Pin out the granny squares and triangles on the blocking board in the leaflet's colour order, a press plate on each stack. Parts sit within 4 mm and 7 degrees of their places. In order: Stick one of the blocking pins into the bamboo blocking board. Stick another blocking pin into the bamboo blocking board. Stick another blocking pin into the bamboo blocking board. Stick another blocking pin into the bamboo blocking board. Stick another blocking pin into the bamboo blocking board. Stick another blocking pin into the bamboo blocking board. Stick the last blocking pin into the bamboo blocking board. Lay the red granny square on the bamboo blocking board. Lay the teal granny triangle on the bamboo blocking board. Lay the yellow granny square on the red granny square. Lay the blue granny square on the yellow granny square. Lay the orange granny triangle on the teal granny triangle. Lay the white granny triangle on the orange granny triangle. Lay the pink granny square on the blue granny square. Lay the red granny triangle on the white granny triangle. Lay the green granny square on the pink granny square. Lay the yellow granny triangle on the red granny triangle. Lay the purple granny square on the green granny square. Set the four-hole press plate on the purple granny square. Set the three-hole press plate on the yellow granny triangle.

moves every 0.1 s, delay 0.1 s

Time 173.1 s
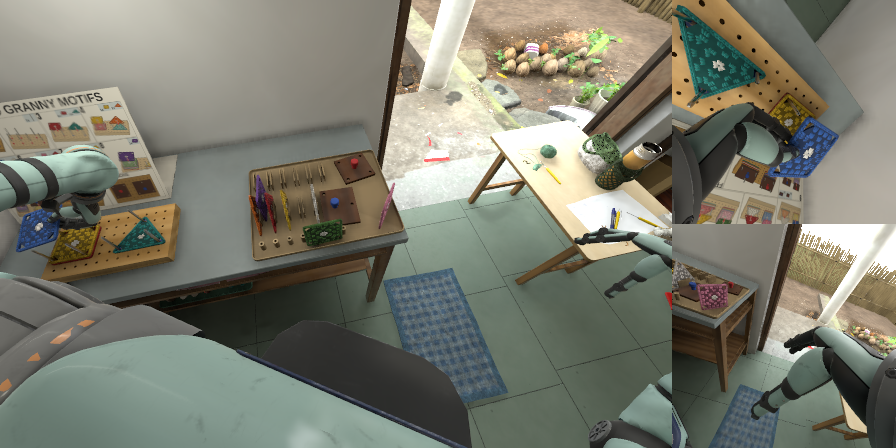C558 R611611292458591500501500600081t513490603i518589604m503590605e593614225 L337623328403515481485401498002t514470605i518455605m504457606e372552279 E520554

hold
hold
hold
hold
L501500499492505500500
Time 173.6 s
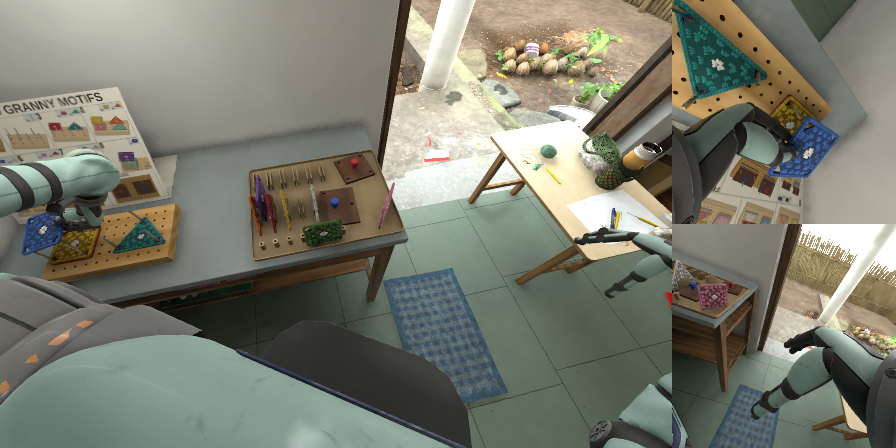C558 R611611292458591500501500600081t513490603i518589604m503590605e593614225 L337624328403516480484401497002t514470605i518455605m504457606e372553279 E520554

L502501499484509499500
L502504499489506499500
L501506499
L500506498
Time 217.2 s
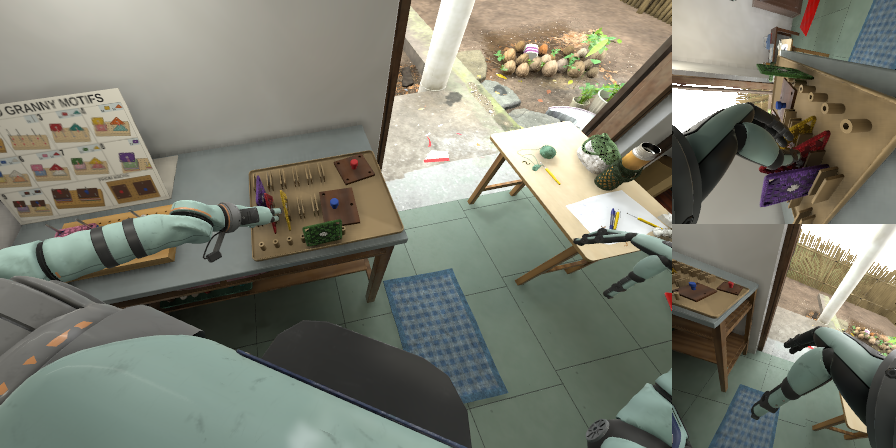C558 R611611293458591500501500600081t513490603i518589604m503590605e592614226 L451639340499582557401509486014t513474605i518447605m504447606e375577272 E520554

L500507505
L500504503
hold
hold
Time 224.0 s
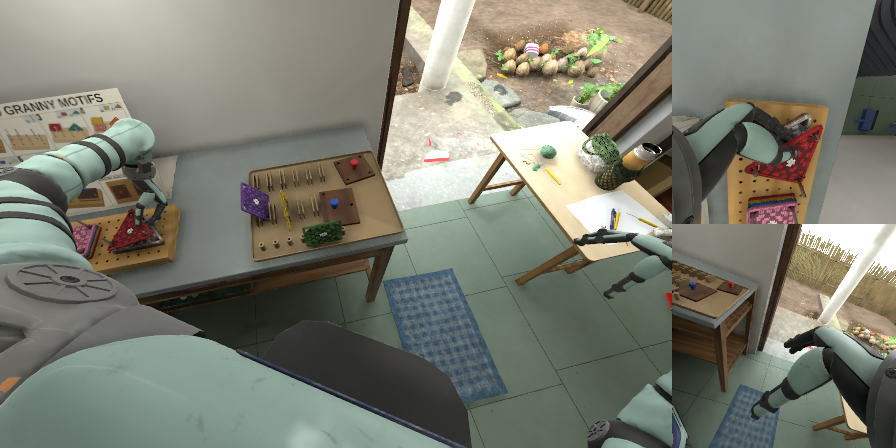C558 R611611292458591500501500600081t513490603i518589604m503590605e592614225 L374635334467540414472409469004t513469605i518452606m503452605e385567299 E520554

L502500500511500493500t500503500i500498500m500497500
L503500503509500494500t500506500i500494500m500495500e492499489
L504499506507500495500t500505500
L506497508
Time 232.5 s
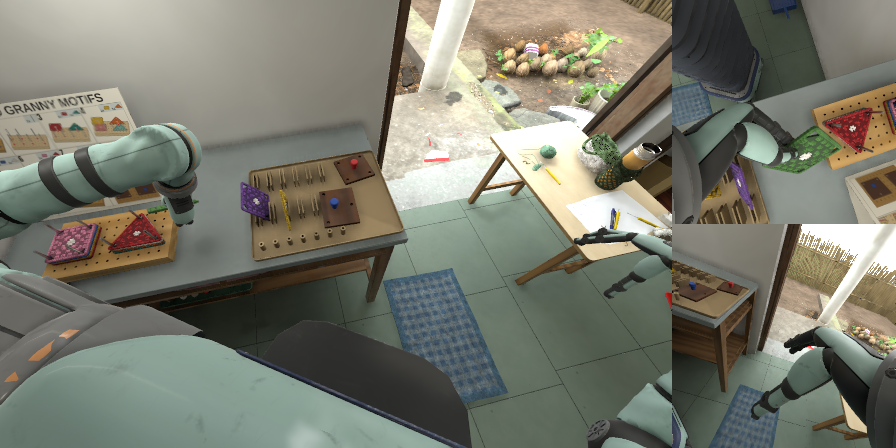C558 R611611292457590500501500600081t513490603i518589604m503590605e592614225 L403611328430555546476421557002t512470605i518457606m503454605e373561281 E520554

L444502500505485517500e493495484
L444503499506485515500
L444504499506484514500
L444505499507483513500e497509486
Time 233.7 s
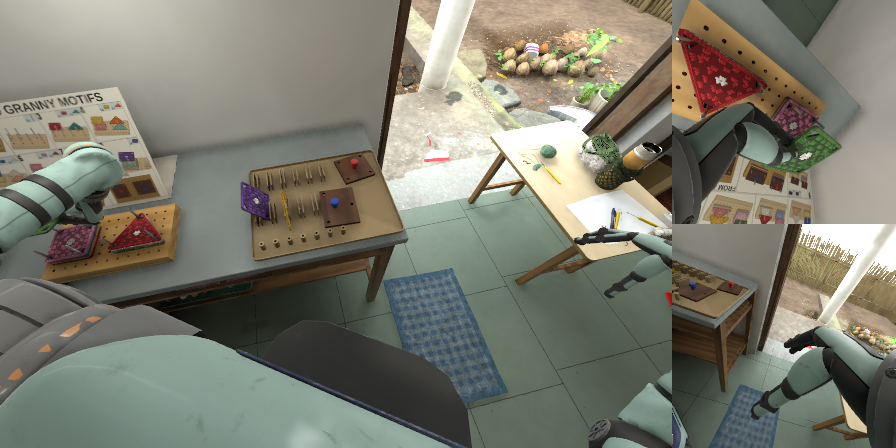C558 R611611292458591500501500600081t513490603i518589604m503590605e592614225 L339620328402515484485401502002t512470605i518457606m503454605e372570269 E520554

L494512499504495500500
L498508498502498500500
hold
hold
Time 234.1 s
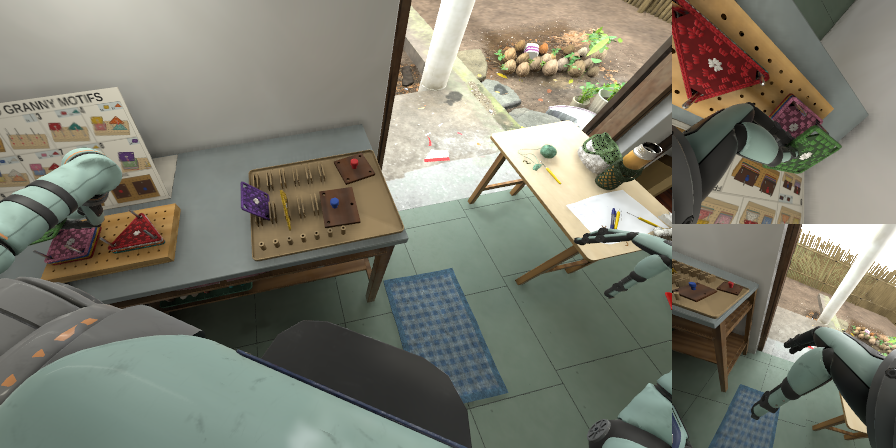C558 R611611292458591500501500600081t513490603i518589604m503590605e592614225 L337624328403516481484401497002t512470605i518457606m503454605e373573270 E520554

hold
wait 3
L501498498
hold
hold
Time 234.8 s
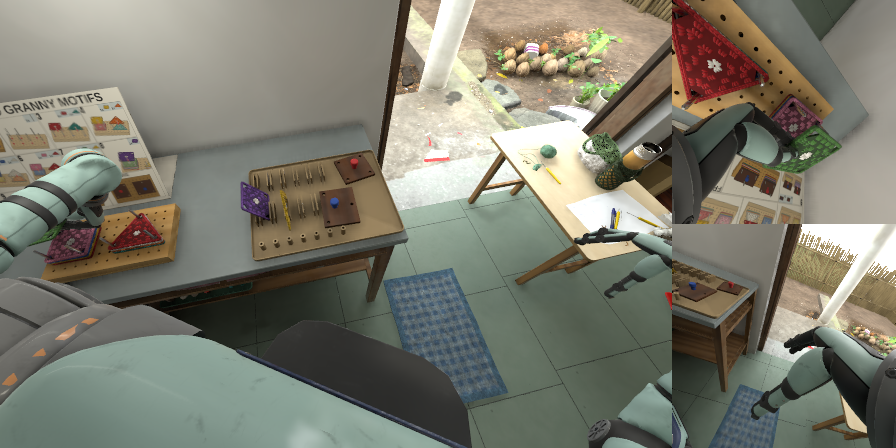C558 R611611292458591500501500600081t513490603i518589604m503590605e592614225 L337624328403516481484401497002t512470605i518457606m503454605e373573270 E520554

hold
L502499498506497501500e501505496
L503500498511495502500
L502503498508497502500
L501506498
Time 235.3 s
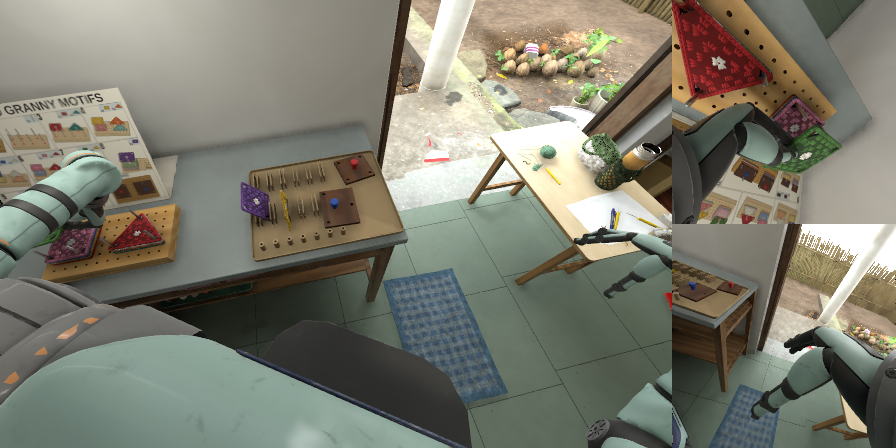C558 R611611292458591500501500600081t513490603i518589604m503590605e592614226 L338625328404516478486402487002t512470605i518457606m503454605e373575268 E520554

L500507498t503489497i499502499m500501500
L500507499
L500506499
L500506499
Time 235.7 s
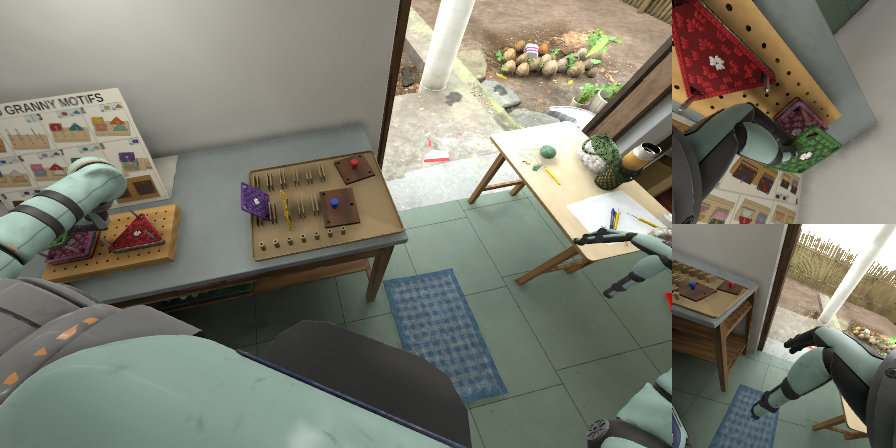C558 R611611293458591500501500600081t513490603i518589604m503590605e592614226 L338628328404516478487402486002t512470605i517457606m503454605e373576268 E520554

L500506499
L499506498501500499500
L499506498502500493500
L499506498503500487500
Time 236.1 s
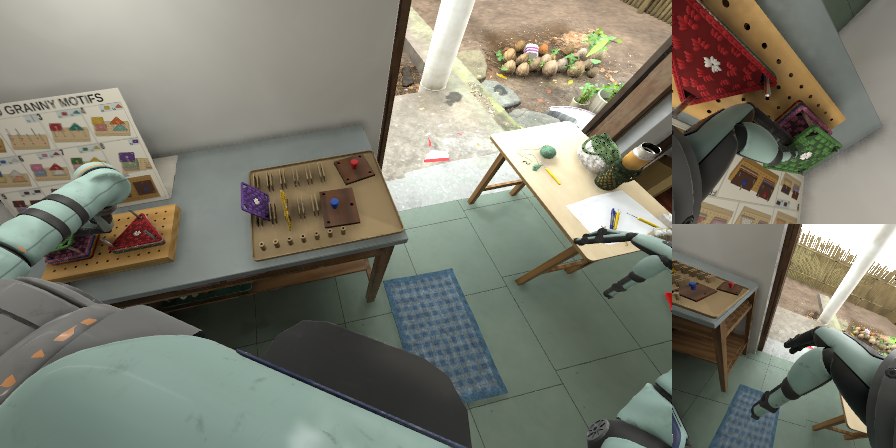C558 R611611292458591500501500600081t513490603i518589604m503590605e592614226 L337632328404518478485402485002t512470605i517456606m503454605e374578268 E520554

L500503499502500490500
L500500499501500496500
L500498499
hold
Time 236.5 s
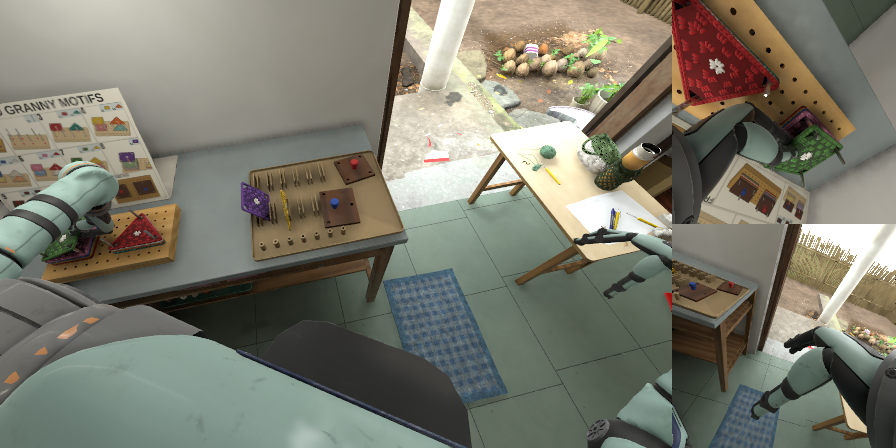C558 R611611292458591500501500600081t513490603i518589604m503590605e592614226 L337635328407530478474405483002t512470605i517456606m503454606e374577267 E520554

hold
L500497498500500497500t502492497i500502499
L500496498501500494500t501497499i500501500m500501500
L500497499502500493500t500501500i500499500m500499500
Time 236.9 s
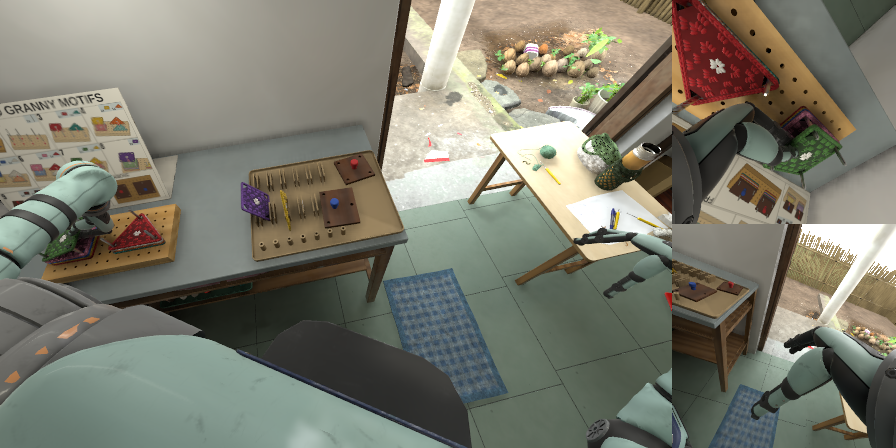C558 R611611292458591500501500600081t513490603i518589604m503590605e592614226 L337634327408532478472406483002t512470605i517456606m503454605e373577267 E520554

L500498499502500492500t500501500i500498500m500498500
L501498499502500490500t500502500i500498501m500497500
L502498499503500488500t500502500i500496501m500497500
L505497500503500490500t501505500i500492500m500494500
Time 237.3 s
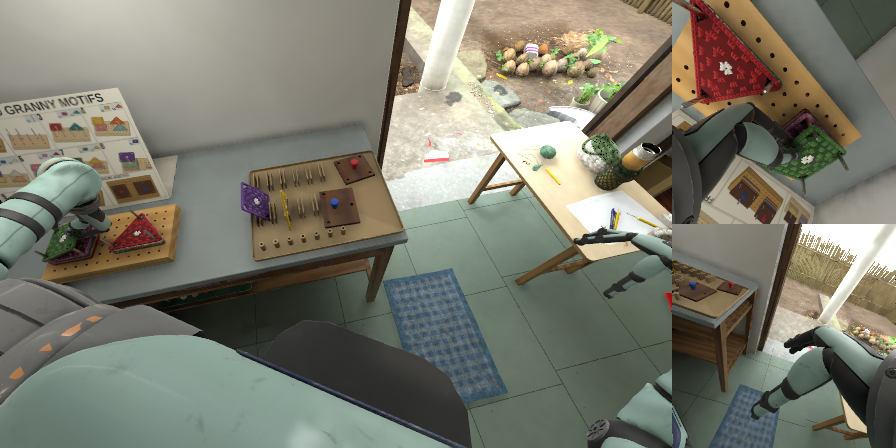C558 R611611292458591500501500600081t513490603i518589604m503590605e592614226 L337635328414546480457412480007t512472605i517455606m503451606e372576264 E520554

L508497501502500493500t501504500i500490500m500496500
L511496501501500496500t501501500i500494499
L512494501
L509486500501500499500
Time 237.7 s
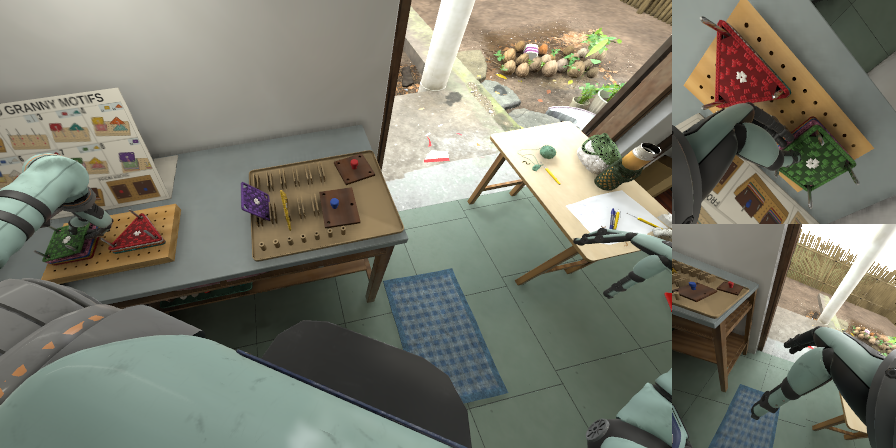C558 R611611293458591500501500600081t513490603i518589604m503590605e592614226 L341634329418555481449417478016t513476605i517447606m503447606e372575264 E520554

L508479499502501497500
L518477499504503494500t500499500i500501500
L532480499506504491500
L545484500508505489500e498500485
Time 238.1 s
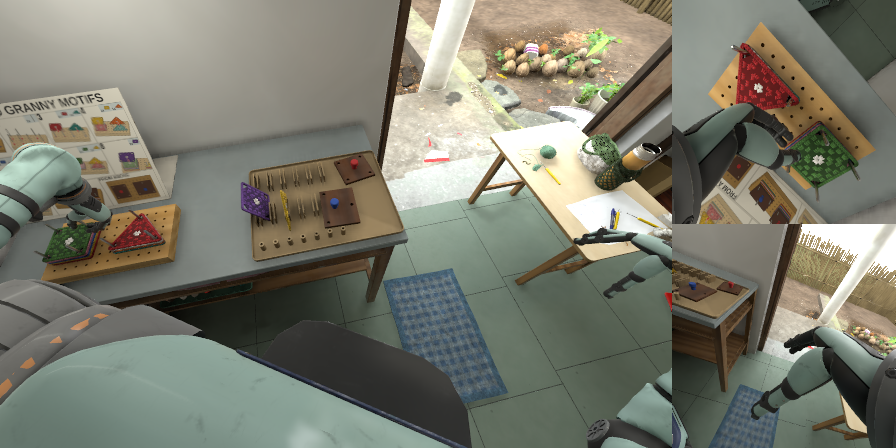C558 R611611292458591500501500600081t513490603i518589604m503590605e592614225 L346627329421559485445420476015t513475605i517447606m503447606e370571261 E520554

L554488500509505488500e500505486
L557491500508505488500e501506490
L558494501508505489500e502507494
L559496501508504489500e504512497
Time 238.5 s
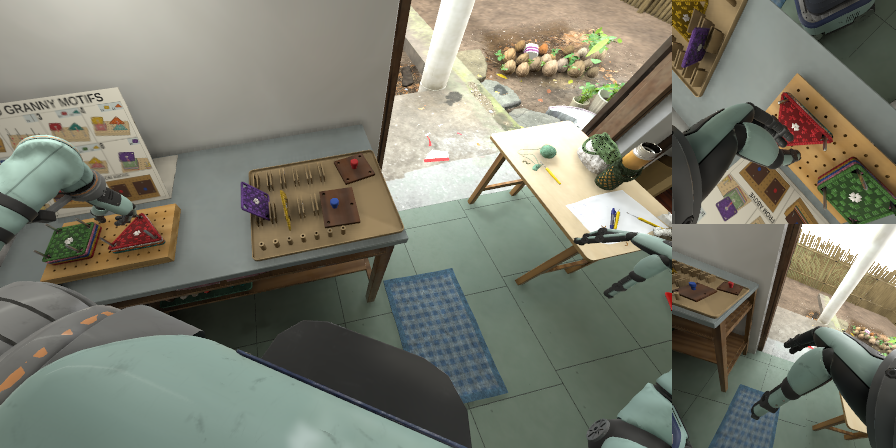C558 R611611293458591500501500600081t513490603i518589604m503590605e592614226 L372622330432574501429435472014t513474605i517448606m503447606e370573255 E520554

L559498501508504489500
L559499501508505489500
L559500501508505490500
L559501502508505490500e510522507
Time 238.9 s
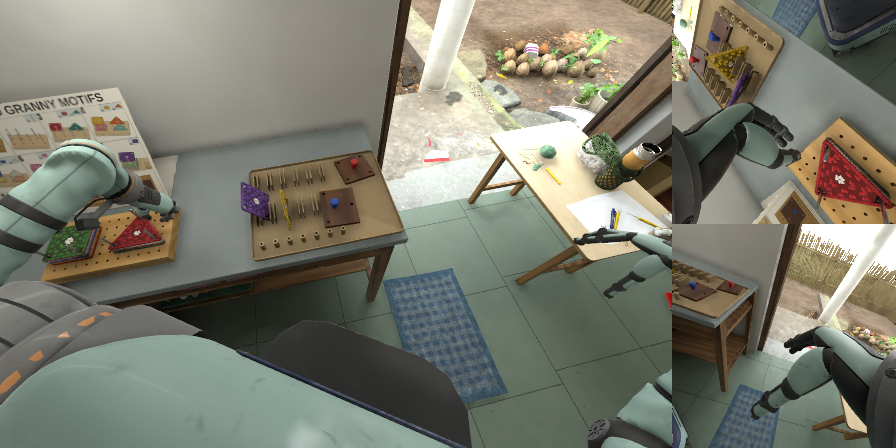C558 R611611293458591500501500600081t513490603i518589604m503590605e592614226 L399622331445582515418450470014t513474605i517448606m503447606e372578256 E520554

L559502503509505489500e514527508
L559503503509505489500e516529509
L559504503509505489500e520531510
L558506504509505489500e524534509
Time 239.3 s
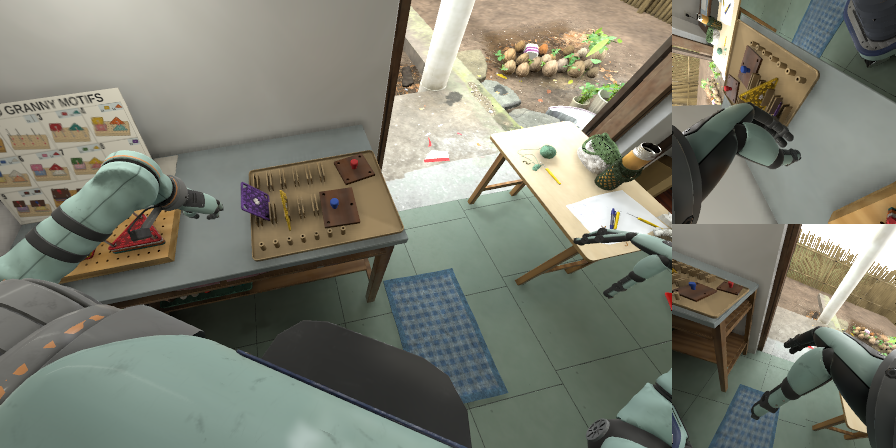C558 R611611292458591500501500600081t513490603i518589604m503590605e592614226 L425624332459586529410467471014t513474605i517448606m503447606e379591260 E520554

L558507505510505489500e529536507
L557509505510505489500e533536503
L553511506510506489500e534534499
L544513508510505490500
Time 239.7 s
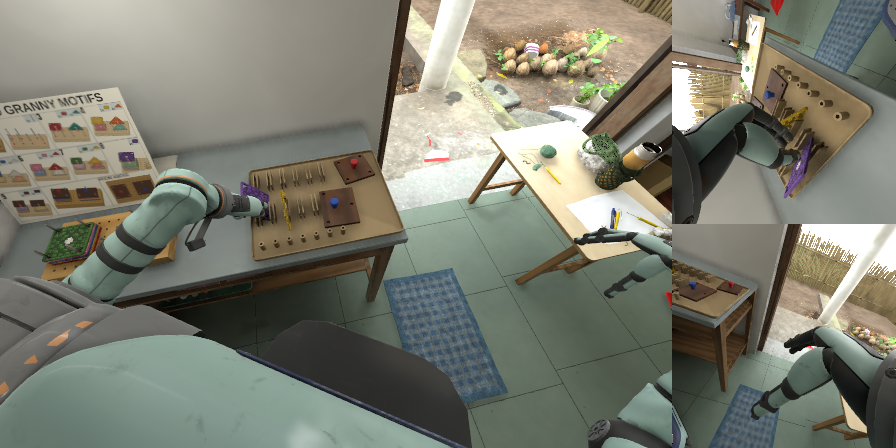C558 R611611292458591500501500600081t513490603i518589604m503590605e592614226 L450628335475586544404485475014t513474605i517448606m503447606e392606262 E520554

L533515509509504491500
L518514509507504493500
L506512508504502496500
L501508505502501498500
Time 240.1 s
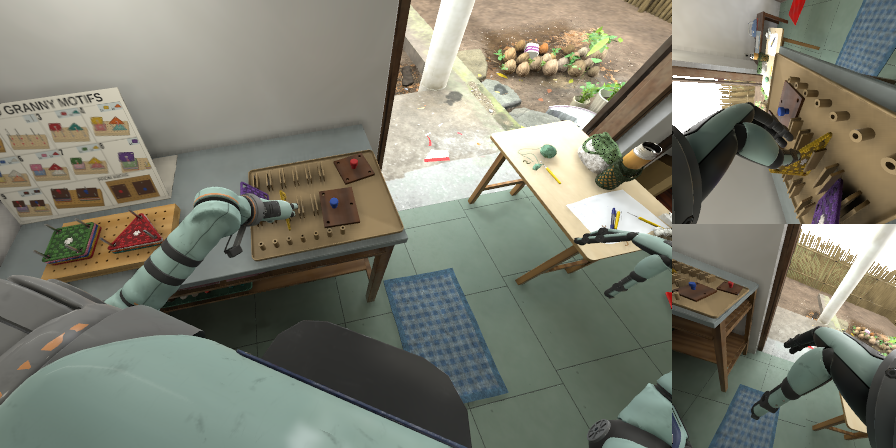C558 R611611292457591500501500600081t513490603i518589604m503590605e592614225 L462634340487583554402498479014t513474605i517448606m503447606e399611259 E520554

hold
hold
hold
hold
L499504503501500500500
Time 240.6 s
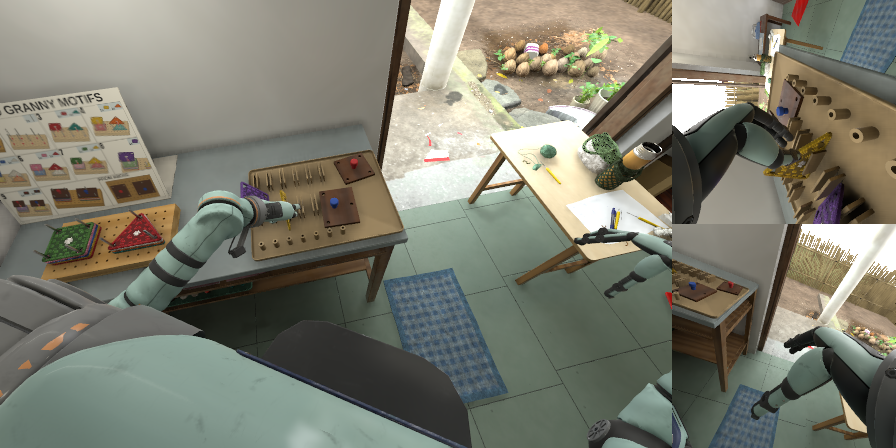C558 R611611292457591500501500600081t513490603i518589604m503590605e592614225 L462636341489583555402500480014t513474605i517448606m503447606e399612259 E520554

L498509506
L498510506501500499500
L498510506
L498507504
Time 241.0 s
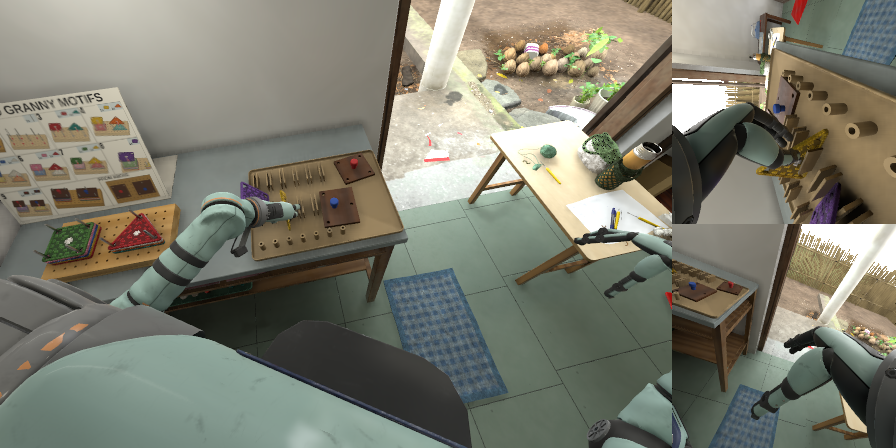C558 R611611292457591500501500600081t513490603i518589604m503590605e592614225 L462640343489582556402501480014t513474605i517448606m503447606e400612259 E520554

L498504503
hold
hold
L500499499
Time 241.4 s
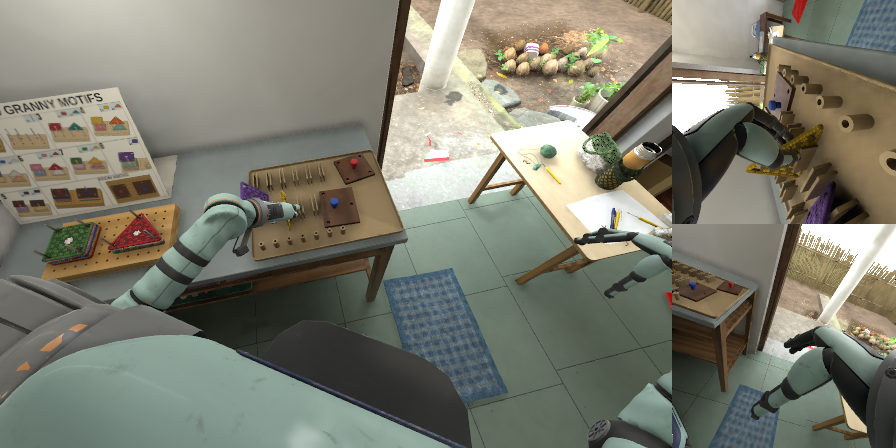C558 R611611292457591500501500600081t513490603i518589604m503590605e592614225 L461642345489582556402501480014t513474605i517448606m503447606e400612260 E520554

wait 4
L499499499
hold
hold
hold
Lt500493500i500506500m500506500
hold
Lt500493499i500507499m500506499
Lt500493499i500507499m500506499
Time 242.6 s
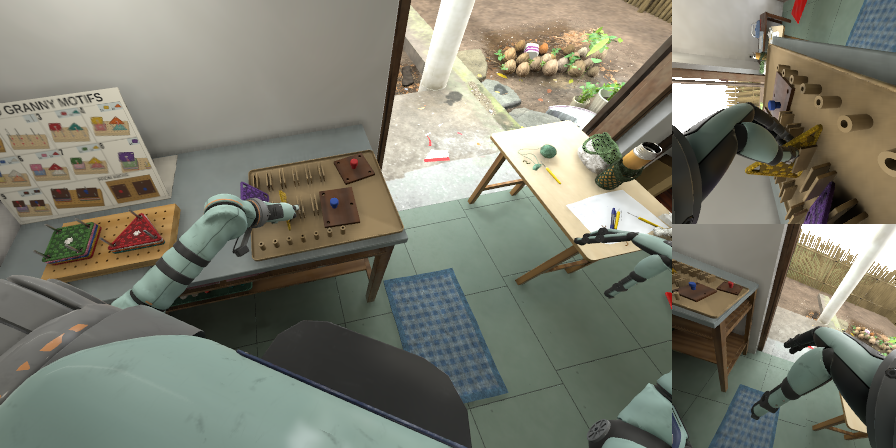C558 R611611292457591500501500600081t513490603i518589604m503590605e592614225 L461642345489582556402501480004t513469605i517452606m503452606e400612260 E520554

L500495500t500498499i500502499m500504499
L500488500t500494498i500504498m500501499e501500502
L499478499t501490496i500506497m501502498
L499469499t501489496
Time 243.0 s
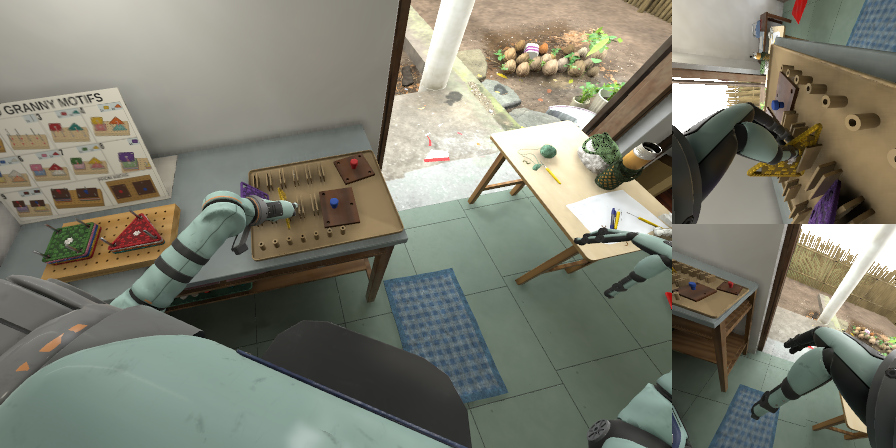C558 R611611292457591500501500600081t513490603i518589604m503590605e592614225 L461638345489582556402501480002t513468605i518454605m503453605e399612261 E520554

L498461499497499500500
L495454500492497500500t501491497m500503499
L488455500485495501500e482472540
L477460500479493502500e476460541
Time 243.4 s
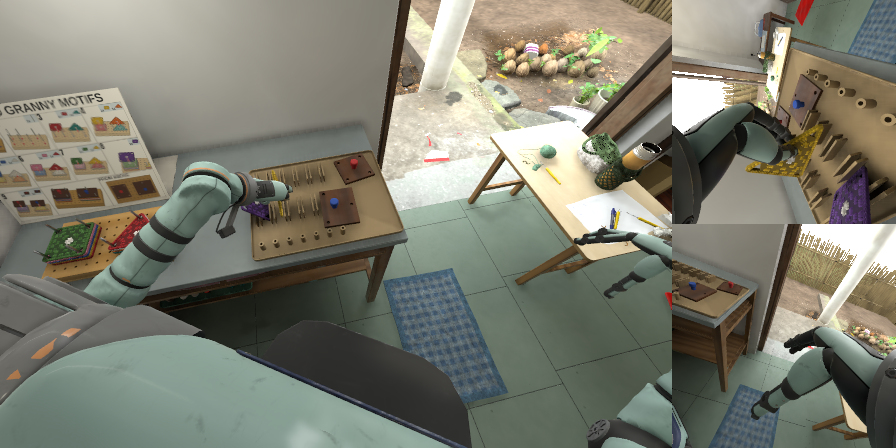C558 R611611292457591500501500600081t513490603i518589604m503590605e592614226 L459620345486588545403497476002t513468604i518454605m504453605e393603273 E520554

L468467499476492503500e472451534
L462474498475490504500
L459478497476489505500
L457482497476489506500
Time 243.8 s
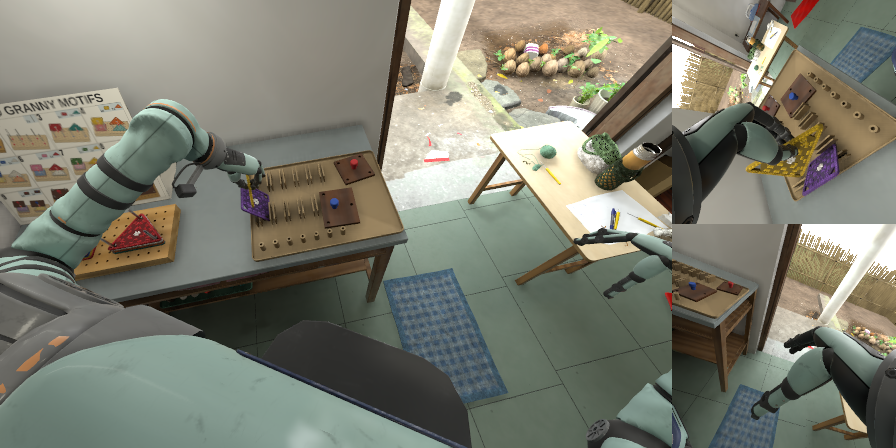C558 R611611292457591500501500600081t513490603i518589604m503590605e592614225 L443609343477597508408481466002t513468604i518454605m504453605e381581284 E520554

L456486497477488507500
L456489497478487508500e490459506
L455492497478487509500e494463506
L455495497479488511500e497465507
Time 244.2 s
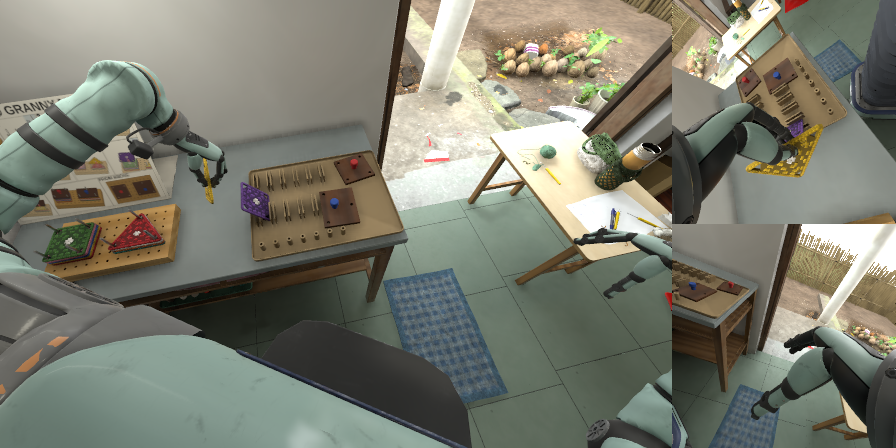C558 R611611292457591500501500600081t513490603i518589604m503590605e592614225 L423604340468590471418458461002t513468604i518454605m504453605e376562287 E520554

L455498497480488512500e501469510
L454500496480487513500e503479509
L454502495481487515500
L455505495482488516500
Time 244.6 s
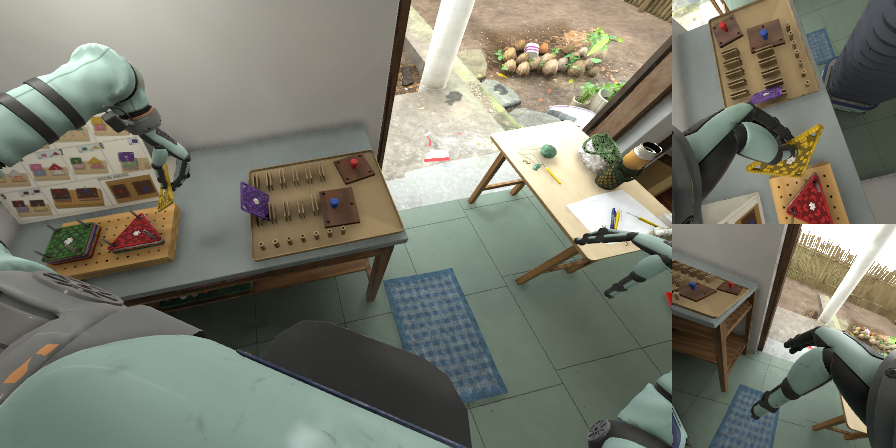C558 R611611292458591500501500600081t513490603i518589604m503590605e592614225 L403604338461569439437432464002t513468604i518454605m504453605e377552291 E520554

L456510496483488517500
L457513496484489518500
L461518496484490518500
L465523496485490519500
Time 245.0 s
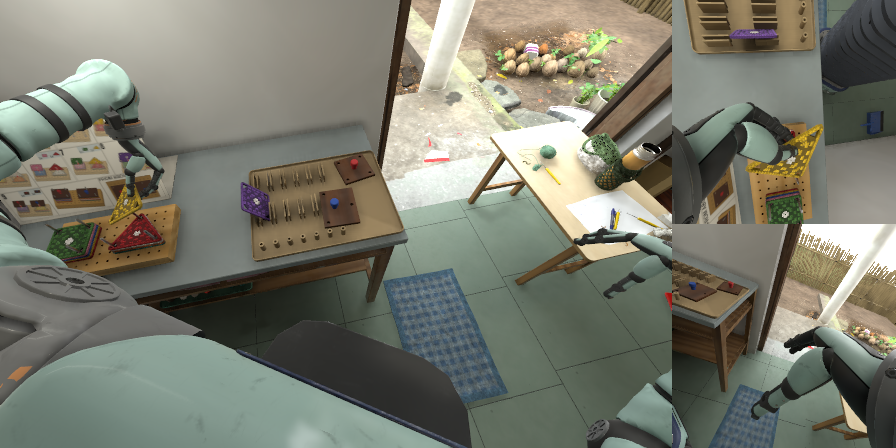C558 R611611292458591500501500600081t513490603i518589604m503590605e592614225 L384610336460540418463411475002t513468604i518454605m504453605e382555298 E520554

L472525496488492518500
L481526497491495516500
L489524497493497512500
L496519498496498507500
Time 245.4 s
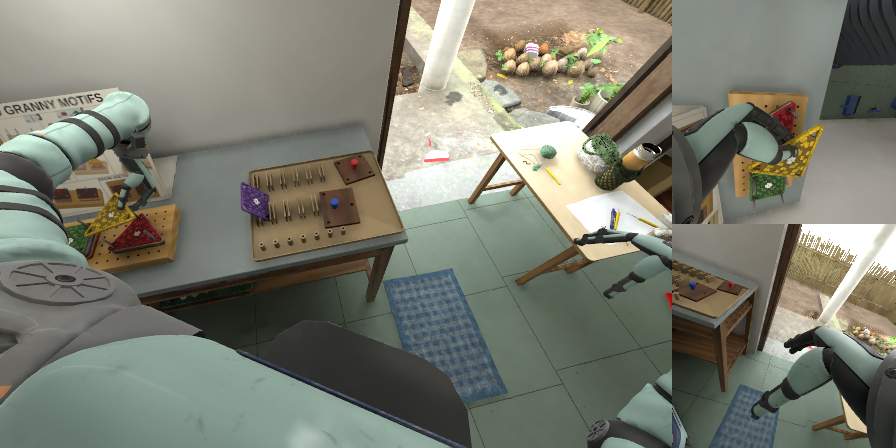C558 R611611292458591500501500600081t513490603i518589604m503590605e592614225 L374620335462517409486402488002t513468604i518454605m504453605e390565305 E520554

L499513499
L500506498500501502500
L500501498500501501500
Lt502491497m500504498
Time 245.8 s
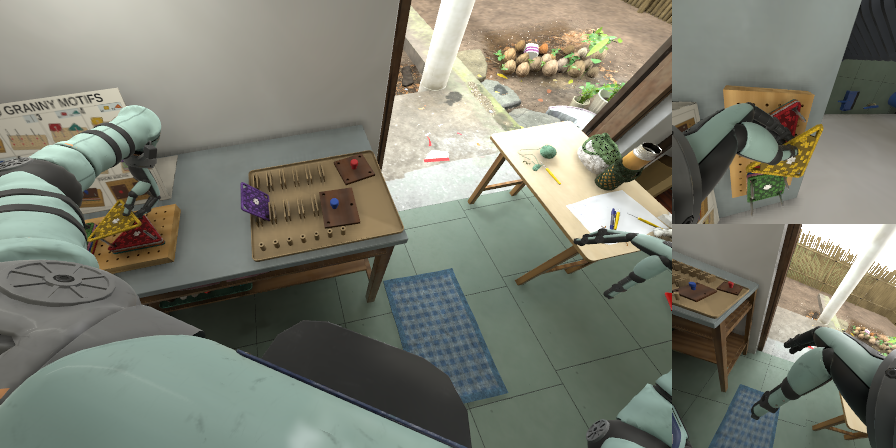C558 R611611292458591500501500600081t513490603i518589604m503590605e592614225 L374624335462514409489401489002t513468604i518454605m504453605e392569306 E520554

L501498499
hold
hold
hold
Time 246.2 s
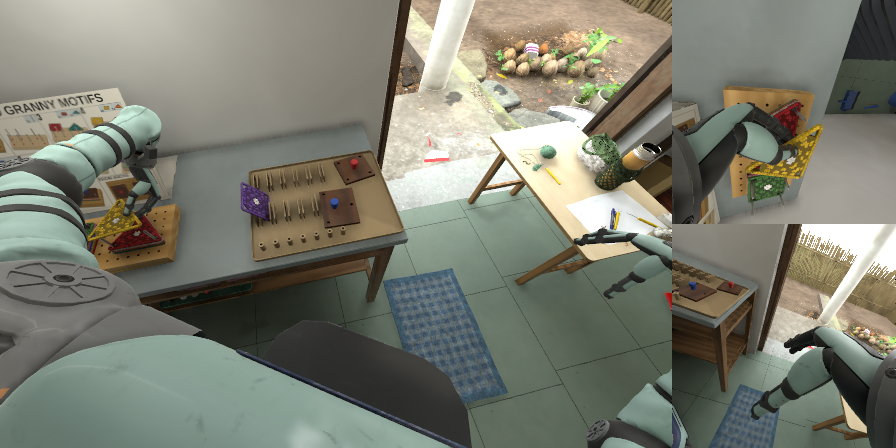C558 R611611292458591500501500600081t513490603i518589604m503590605e592614225 L374624335462515409489401489002t513468604i518454605m503453605e392569306 E520554

hold
hold
L501498498
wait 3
L501502499500501499500
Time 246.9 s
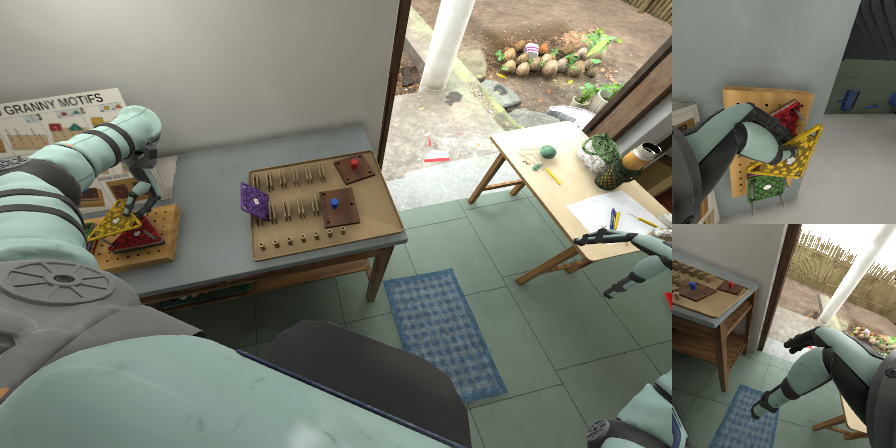C558 R611611292458591500501500600081t513490603i518589604m503590605e592614225 L374624335462515409489401489002t513468604i518454605m503453605e392569306 E520554

L502506499501502498500
L501506499
L500506499
L500507498
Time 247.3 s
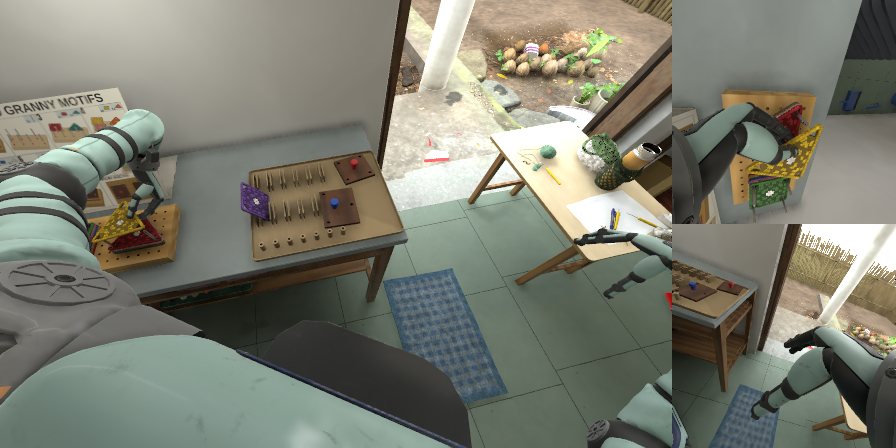C558 R611611292458591500501500600081t513490603i518589604m503590605e592614225 L374628335461516409487402488002t513468604i518454605m503453605e393571306 E520554

L500507498
L500506498
L500506498501500499500
L500506498506500496500
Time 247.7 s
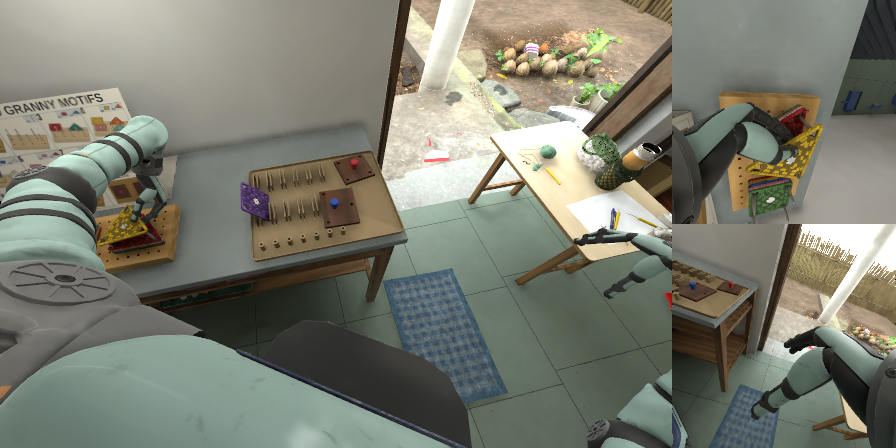C558 R611611292458591500501500600081t513490603i518589604m503590605e592614225 L374631335461517409486402488002t513468604i518454605m503453605e394573306 E520554

L499504498511501493500
L500501498509500494500
L500499498
hold
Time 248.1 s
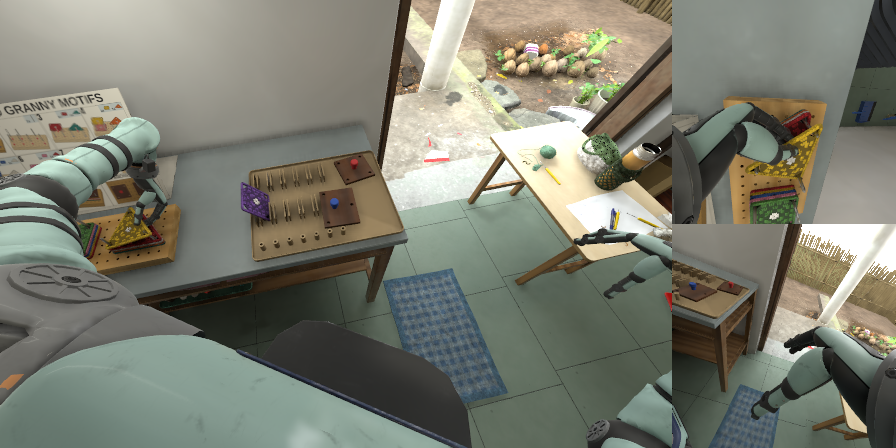C558 R611611292458591500501500600081t513490603i518589604m503590605e592614225 L374634335462529412479405477002t514468604i518454605m503453605e389572302 E520554

hold
hold
hold
hold
L500497498503500498500t501496499i499503499m500502499
